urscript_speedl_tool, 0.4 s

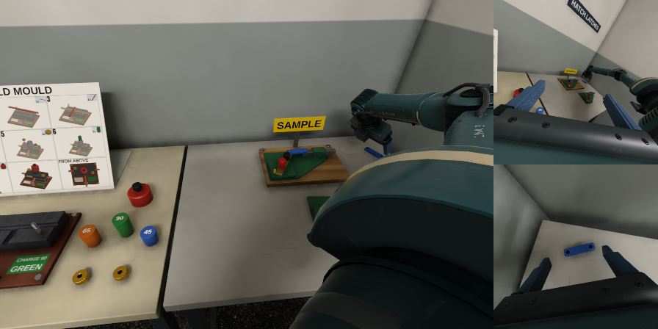R 425 452 665, 49 82 30, 51 1 -86, 96. L -297 184 137, 62 7 79, 77 -24 -59, 110. Base. Camera 1366, 0 64 77, 100 0 0

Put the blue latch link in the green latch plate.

speedl(in_tool([0.001, 0.013, 0.071, 0.04, 0.01, -0.04]), a=5) # right
rq_move(34) # right
speedl(in_tool([0.000, 0.000, 0.000, 0.00, 0.00, 0.00]), a=5) # left
rq_move(0) # left
set_base([0.000, 0.000, 0.000])
